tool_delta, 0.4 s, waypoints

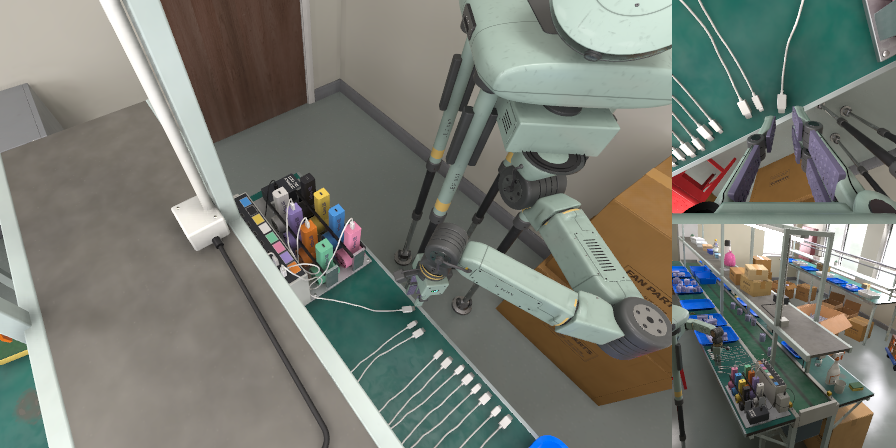R 212 841 366, -4 100 0, -14 -1 99, 21. Base. Camera 928, 0 82 57, 100 0 0

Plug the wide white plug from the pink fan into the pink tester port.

R497495525500496502500 B500500500
